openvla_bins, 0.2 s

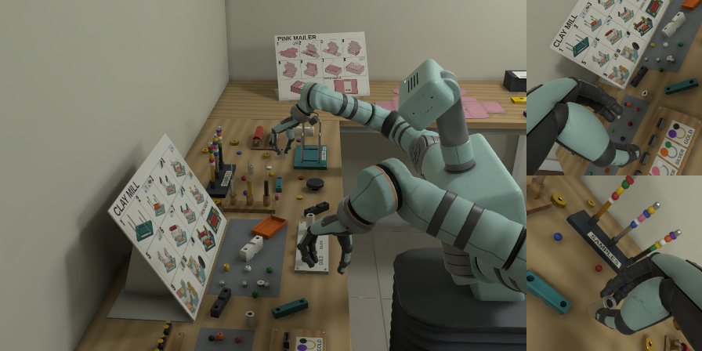R 60 -78 1753, 1 90 43, -100 -3 9, 10, tips 12 28 104, 20 50 105, 6 51 105. L 110 152 967, 2 90 43, 86 20 -47, 40, tips 13 -13 105, 20 -65 106, 5 -66 105. Base. Camera 783, -2 -90 -43

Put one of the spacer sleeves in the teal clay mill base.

154 105 140 128 128 128 0 128 128 128 128 128 128 128 128 128 128 128 128 128 128 128 127 128 128 128 128 128 128 128 128 128 128 128 128
